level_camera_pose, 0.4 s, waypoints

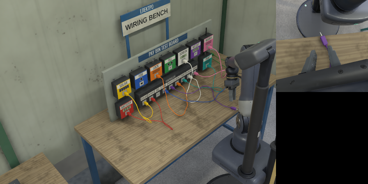R 481 1186 1506, 0 91 -41, -61 -32 -73, 31. Base. Camera 1242, -5 58 81, 100 8 0
R620797627500591459439468427031 B500500500

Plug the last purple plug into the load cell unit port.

R617796617542587474447500415031
